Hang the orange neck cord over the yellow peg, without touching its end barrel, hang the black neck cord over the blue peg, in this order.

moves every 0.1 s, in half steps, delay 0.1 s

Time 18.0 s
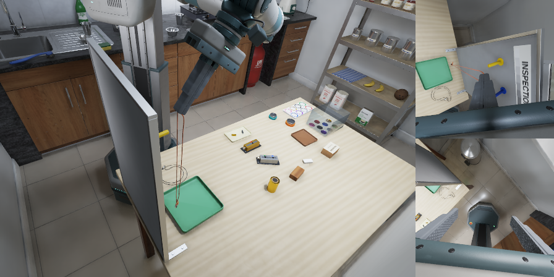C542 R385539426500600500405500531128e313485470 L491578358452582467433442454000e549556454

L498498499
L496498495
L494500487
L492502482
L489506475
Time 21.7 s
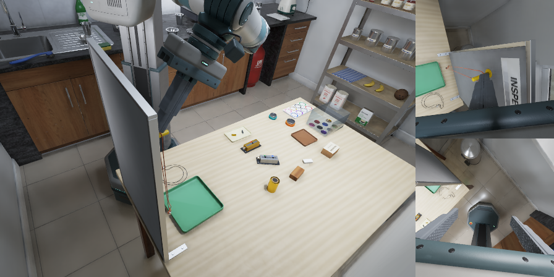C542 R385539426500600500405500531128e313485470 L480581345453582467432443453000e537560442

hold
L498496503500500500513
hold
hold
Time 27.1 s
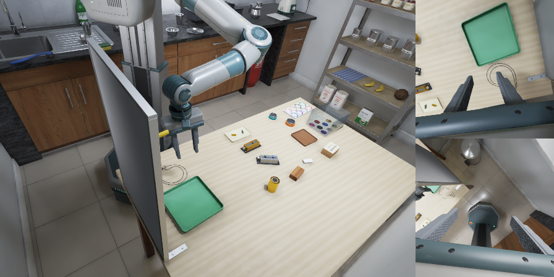C542 R385539426500600500405500531128e313485470 L494663406516599505410517461056e543580459

L487614559513506477500
L487608550511506481500
L491594536508504486500
L493576524
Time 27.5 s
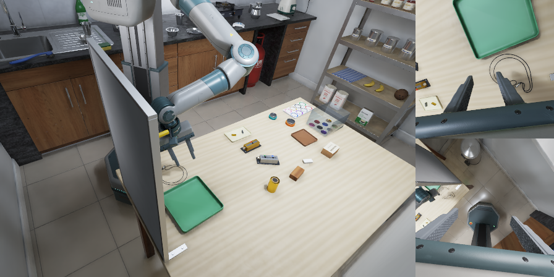C542 R384539426500600500405500531128e313485470 L492683416529595512411531466056e535592458

L498554512
L498534508499500497500
L499516502
hold
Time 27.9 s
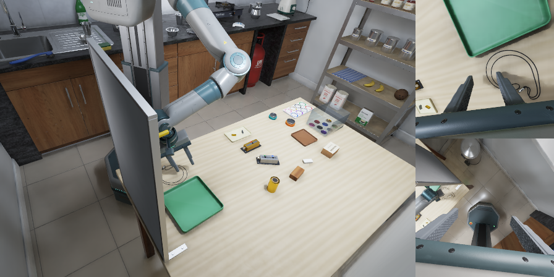C542 R385539426500600500405500531128e313485470 L491692418532594512412534467056e532596458

L499500502
hold
hold
L501498503500500500460
L503502502500502500460
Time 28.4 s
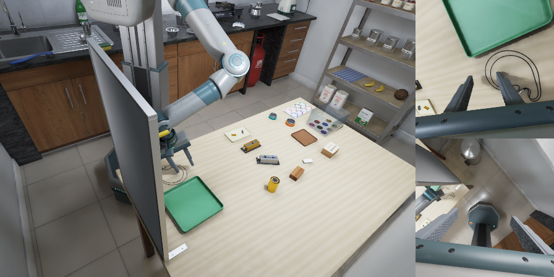C542 R385539426500600500405500531128e313485470 L491693418532594512412534467056e532596458

L506506501500502500460
L506508501
L506508501500502500500
L508508502
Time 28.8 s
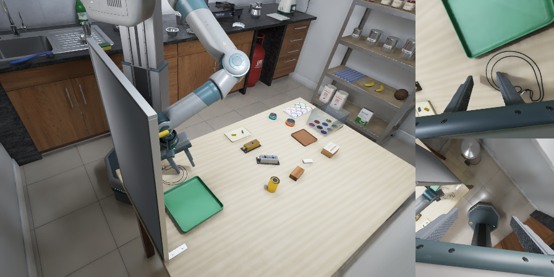C542 R385539426500600500405500531128e313485470 L493694418532594512412534467029e532596458

L508508502500502500483
L507510504
L504510505
L502508504
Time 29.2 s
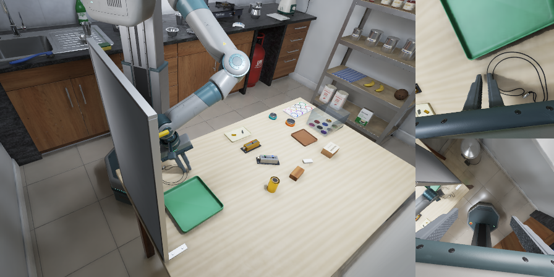C542 R385539426500600500405500531128e313485470 L494697418532594512412534468012e532597459

L501506503
L501506503
L501506503
L499498502
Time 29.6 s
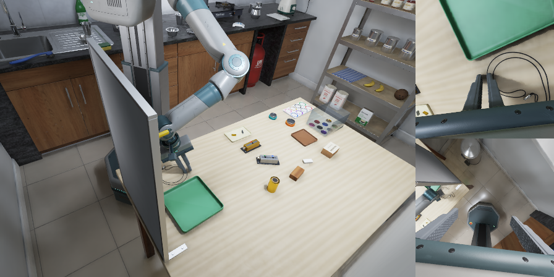C542 R384539426500600500405500531128e313485470 L494697418532594512412534468012e532597459

hold
hold
hold
hold
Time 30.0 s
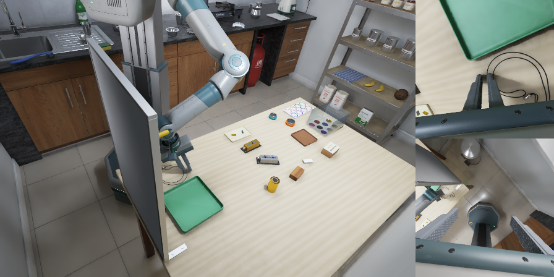C542 R385539426500600500405500531128e313485470 L494697418532594512412534468012e532597459

hold
L495500501496500507500
L491500500493500517500
L491502500489500528500
L493504500486500536500
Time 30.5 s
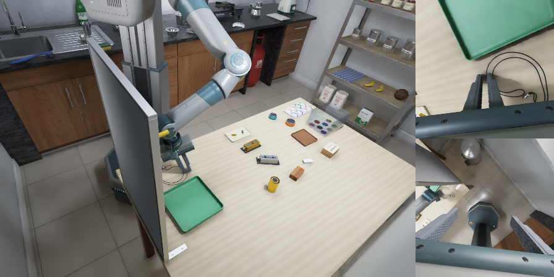C542 R385539426500600500405500531128e313485470 L493698418522597508409523467012e535595461

L495504501484500539500
L496504500485500538500
L497502501489500528500
L499500502493500517488
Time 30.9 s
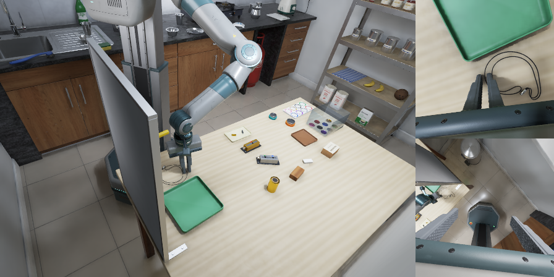C542 R385539426500600500405500531128e313485470 L493699417503600501406503466012e544589468

hold
L499498502
L499498502
hold
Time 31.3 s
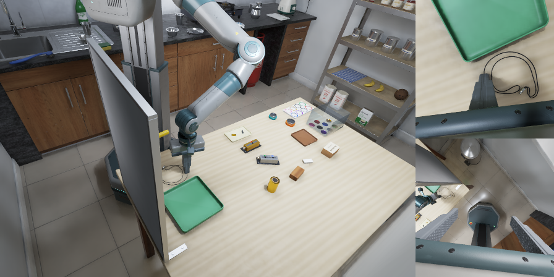C542 R384539426500600500405500531128e313485470 L493699417500600500406500466000e546588469

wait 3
L499500502
hold
hold
L499490502
L501480503
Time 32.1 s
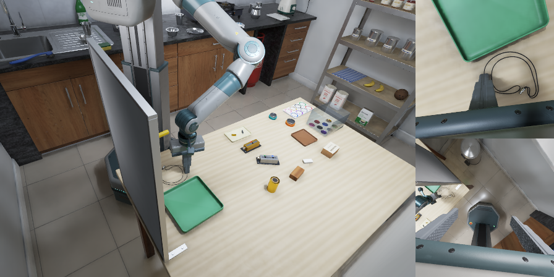C542 R385539426500600500405500531128e313485470 L493699417500600500406500466000e546588469

L502462501
L501450503
L499450502
L497460501
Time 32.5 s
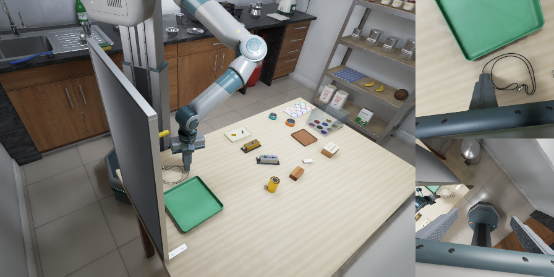C542 R385539426500600500405500531128e313485470 L493693417500600500406500466000e548584468

L499474502
hold
hold
hold
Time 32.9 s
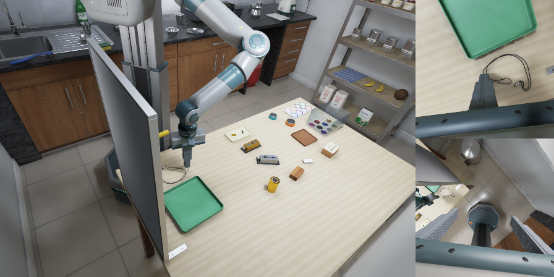C542 R385539426500600500405500531128e313485470 L493689417500600500406500466000e549582468

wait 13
L499496502
L496488502499500502500
L494478503
L485456505497498505500
L475432507496496507500
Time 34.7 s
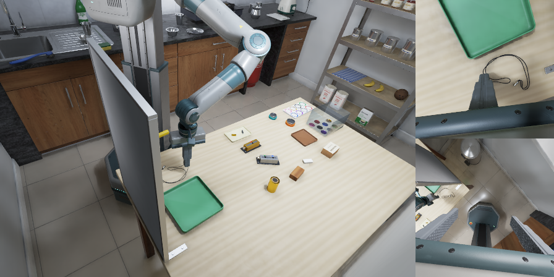C542 R385539426500600500405500531128e313485470 L492687417499600500406499466000e550580469

L465406510494494510500
L454388513493494512500
L448376514494494515500
L444372517493494517500
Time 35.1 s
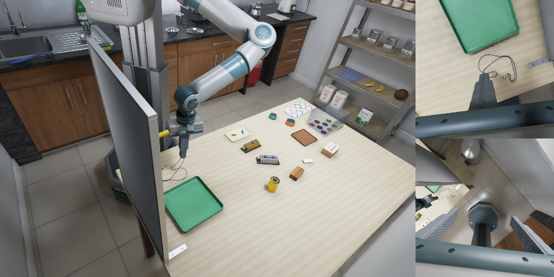C542 R385539426500600500405500531128e313485470 L485669419492600495408491463000e554571470

L444372517493492517500
L444372517493492517500
L444372514493494517500
L446374513493494517500
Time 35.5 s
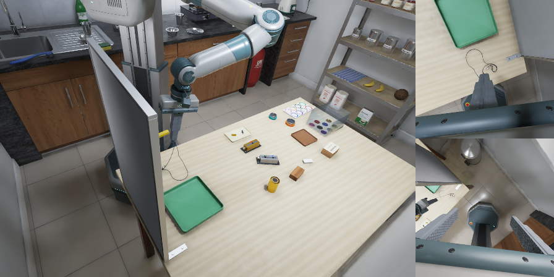C542 R385539426500600500405500531128e313485470 L476647422483598490411480459000e558560471

L449376508491494516500
L456378500491492516500
L464384486493494517500
L475390474493494517500
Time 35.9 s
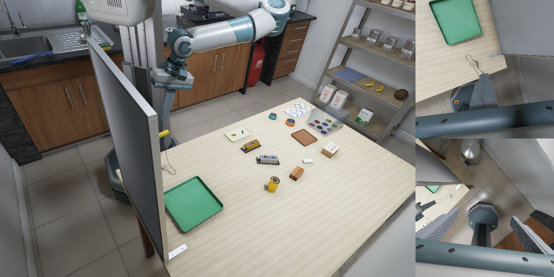C542 R385539426500600500405500531128e313485470 L469626421475595485415470457000e560552472

L485394462493494517500
L494398450491494516500
L502404439492494514500
L508408429492494514500
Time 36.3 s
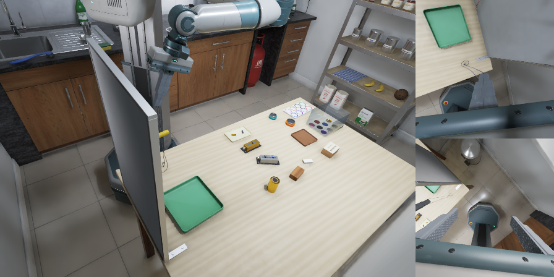C542 R385539426500600500405500531128e313485470 L467611415468593480419462456000e561546473

L518412416492492514500
L526416406491492516500
L532424403492494514500
L533430406492494514500
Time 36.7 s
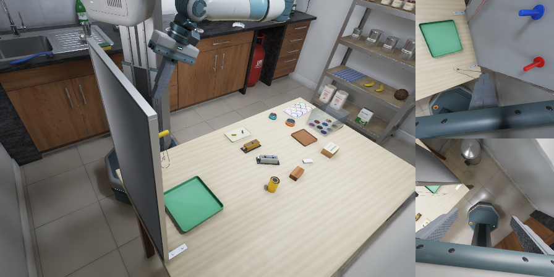C542 R385539426500600500405500531128e313485470 L471595398460588474425452454000e561545471

L531436414493494512500
L529442422494494510500
L523450432493496508500
L519456442493496508500
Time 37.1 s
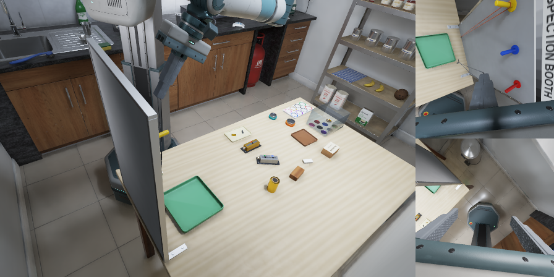C542 R385539426500600500405500531128e313485470 L475586384455585471429447453000e558549467

L515464453
L514470464495496504500
L508478477
L506486485
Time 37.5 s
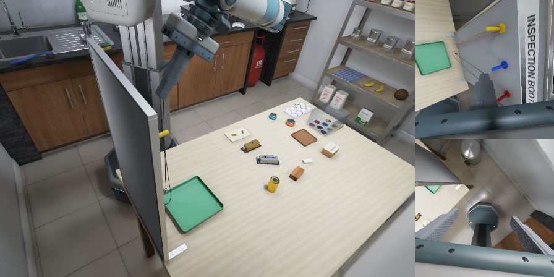C542 R385539426500600500405500531128e313485470 L478581376453582468432443454000e556551464

L501490494
hold
hold
hold
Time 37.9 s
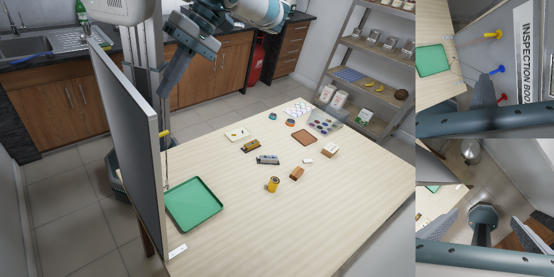C542 R385539426500600500405500531128e313485470 L478579374453582468432443454000e556551463

L498498503499500502500
hold
hold
hold
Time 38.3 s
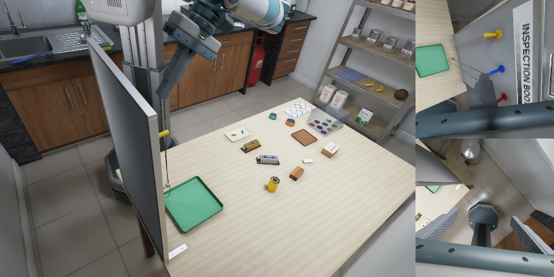C542 R385539426500600500405500531128e313485470 L478580374452582467433442454000e556551464

hold
hold
hold
hold
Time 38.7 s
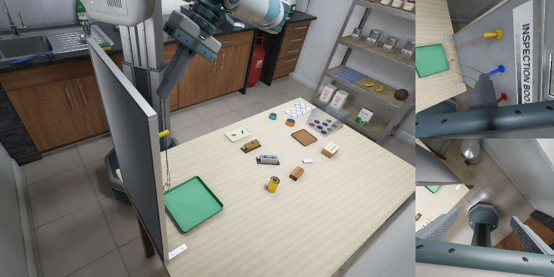C542 R385539426500600500405500531128e313485470 L478579374452581467433442454000e556551464

hold
hold
hold
hold
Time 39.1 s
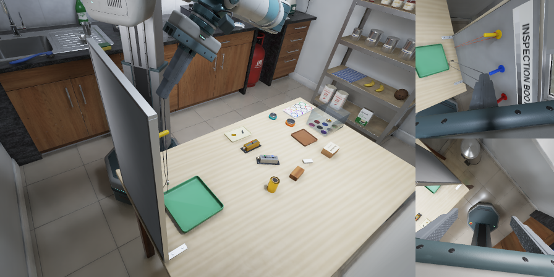C542 R385539426500600500405500531128e313485470 L478579374452581467433442454000e556551464

hold
hold
hold
hold
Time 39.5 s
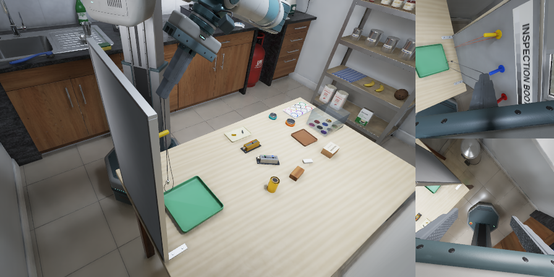C542 R385539426500600500405500531128e313485470 L478579374452581467433442454000e556551464

hold
hold
hold
hold
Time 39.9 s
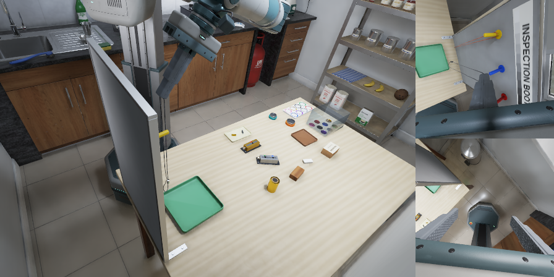C542 R385539426500600500405500531128e313485470 L478579374452581467433442454000e556551464

hold
hold
hold
hold
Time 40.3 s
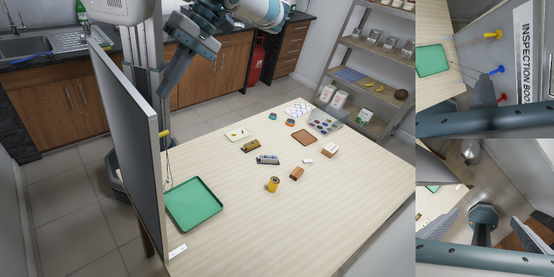C542 R385539426500600500405500531128e313485470 L478579374452581467433442454000e556551464

hold
hold
hold
hold
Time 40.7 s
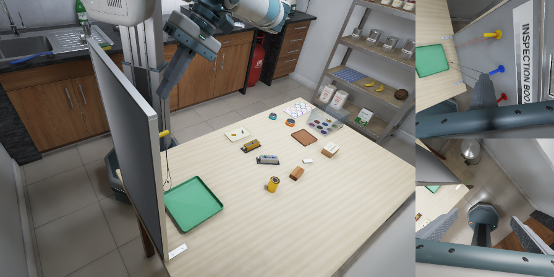C542 R385539426500600500405500531128e313485470 L478579374452581467433442454000e556551464

hold
hold
hold
hold
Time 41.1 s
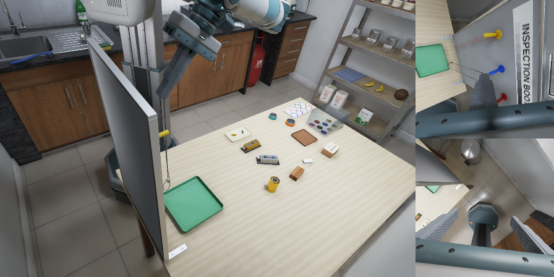C542 R385539426500600500405500531128e313485470 L478579374452581467433442454000e556551464

hold
hold
hold
hold
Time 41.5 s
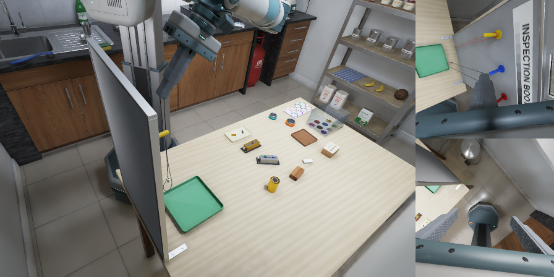C542 R385539426500600500405500531128e313485470 L478579374452581467433442454000e556551464

hold
hold
hold
hold
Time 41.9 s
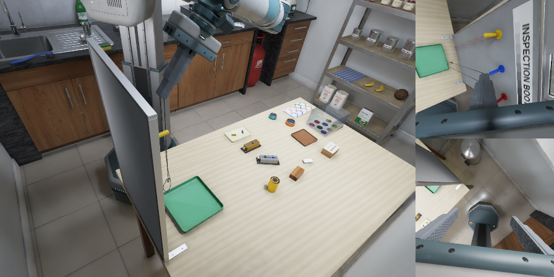C542 R385539426500600500405500531128e313485470 L478579374452581467433442454000e556551464

hold
hold
L495498501
L491498500
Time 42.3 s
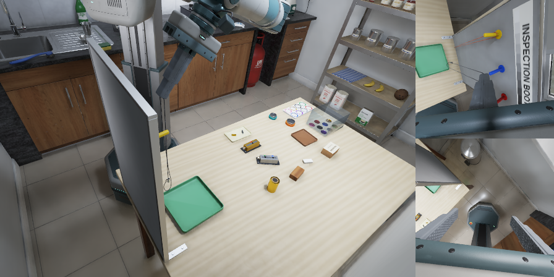C542 R385539426500600500405500531128e313485470 L478579374452581467433442454000e556551463

L482500495
L475500491
L468502487
L464502482
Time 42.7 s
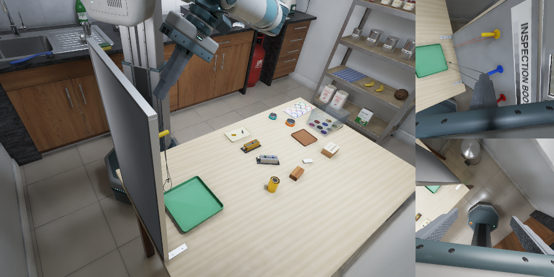C542 R385539426500600500405500531128e313485470 L476580373452582468433442454000e553554460

L463502481
L463504481
L467502481
L470502483
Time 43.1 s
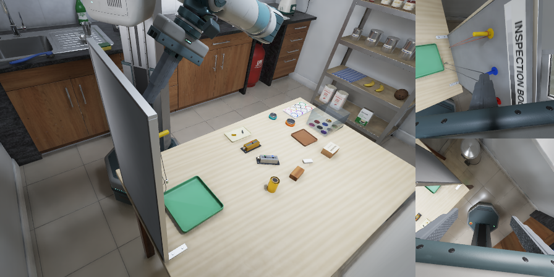C542 R384539426500600500405500531128e313485470 L469581369452582468433442454000e548558454

L477500487
L483500493
hold
L495498501
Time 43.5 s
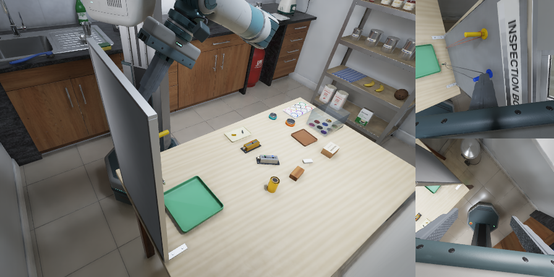C542 R384539426500600500405500531128e313485470 L466581367452582468433442454000e546560451

hold
hold
hold
hold
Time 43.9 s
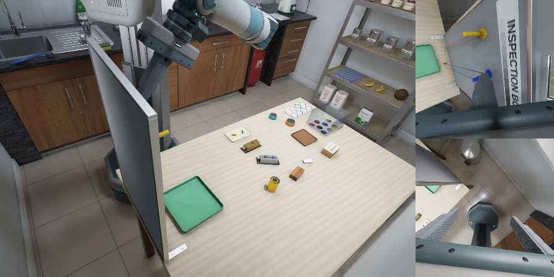C542 R385539426500600500405500531128e313485470 L466581367452582467433442454000e545560451

L495496504
hold
hold
hold
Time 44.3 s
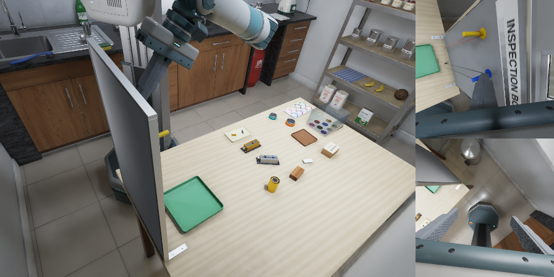C542 R385539426500600500405500531128e313485470 L465581367452581467433442454000e545560451

hold
hold
hold
hold
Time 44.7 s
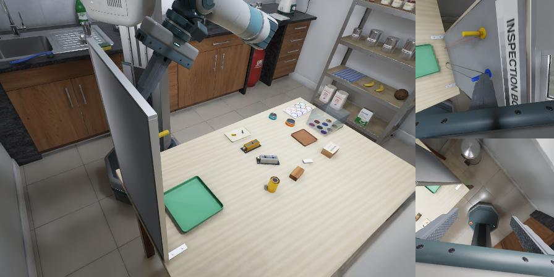C542 R385539426500600500405500531128e313485470 L465581367452581467433442454000e545560451

hold
hold
hold
hold
